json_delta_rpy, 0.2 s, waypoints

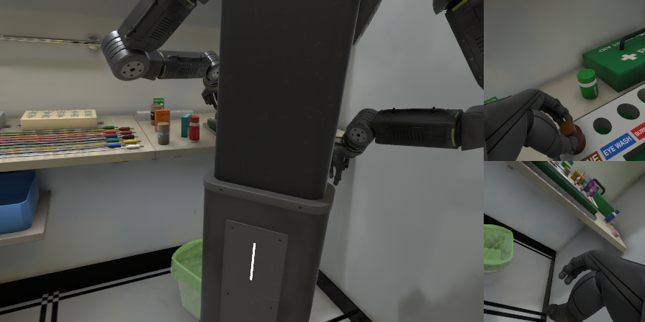R 259 -101 768, 0 0 -100, 91 42 0, 38, tips 13 14 104, 20 65 105, 6 65 105, -8 34 55, -18 33 50. L 450 340 880, 27 -25 -93, -70 -72 -1, 19, tips 12 -23 105, 20 -55 105, 5 -56 105, -8 -36 47, -18 -35 43. Base. Camera -613 -113 1107, 89 30 -35, 34 -94 7

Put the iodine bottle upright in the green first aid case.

{"right": {"position": {"x": -0.1, "y": -0.1, "z": 0.1}, "rotation": {"roll": -0.1, "pitch": 0.1, "yaw": 0.0}, "grip": 0.48, "thumb": {"thumb_x": 0.1, "thumb_y": -0.1, "thumb_z": 0.1}, "index": {"index_x": 0.0, "index_y": -0.2, "index_z": -0.4}, "middle": {"middle_x": -0.1, "middle_y": -0.3, "middle_z": 0.0}, "ring": {"ring_x": 0.0, "ring_y": 0.4, "ring_z": -0.2}, "little": {"little_x": 0.2, "little_y": 0.0, "little_z": 0.1}}, "left": {"position": {"x": -0.2, "y": -0.2, "z": 0.2}, "grip": 0.33, "thumb": {"thumb_x": 0.0, "thumb_y": 5.0, "thumb_z": 0.0}, "index": {"index_x": 0.0, "index_y": -5.0, "index_z": 0.0}, "middle": {"middle_x": 0.0, "middle_y": -5.0, "middle_z": 0.0}, "ring": {"ring_x": -0.1, "ring_y": 0.3, "ring_z": 0.1}, "little": {"little_x": 0.5, "little_y": 0.5, "little_z": 0.5}}}
